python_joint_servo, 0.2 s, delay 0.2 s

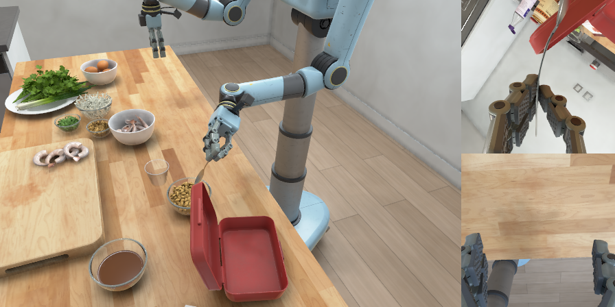R joints 29 0 85 0 -115 0, 515 -241 200, 0 0 -100, 0 -100 0, 104. L joints 6 2 83 -80 -59 -58, 521 451 206, 51 85 -13, -74 35 -58, 0. Torso joints 707. Camera 732 1057 703, -30 -74 -61, -93 36 2
right.servo_j([0.510, 0.000, 1.488, 0.000, -1.998, 0.000])
right.gripper.move(0.104)
left.servo_j([0.112, 0.035, 1.441, -1.393, -1.032, -1.006])
left.gripper.move(0.000)
torso.move(0.707)

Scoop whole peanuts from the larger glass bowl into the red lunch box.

left.servo_j([0.051, 0.042, 1.384, -1.640, -0.973, -0.853])
